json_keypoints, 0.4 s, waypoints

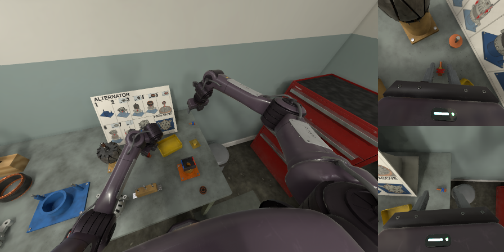R 698 -225 146, 43 6 -90, 12 -99 0, 62. L 552 105 52, 24 37 -90, 84 -54 0, 30. Base. Camera 133 -9 658, 64 -21 -74, -30 -95 1
{"right": {"points": [646.2, -232.1, 254.1, 693.0, -184.7, 146.2, 703.1, -266.0, 146.0]}, "left": {"points": [523.7, 60.8, 160.2, 573.1, 91.3, 52.2, 530.9, 118.4, 52.2]}, "base": [0.0, 0.0, 0.000]}

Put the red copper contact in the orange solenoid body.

{"right": {"points": [646.3, -232.4, 254.0, 693.0, -185.0, 146.1, 703.1, -266.3, 145.9]}, "left": {"points": [533.8, 75.8, 128.1, 582.6, 106.1, 19.8, 540.1, 132.7, 19.7]}, "base": [-0.2, -0.2, 0.000]}
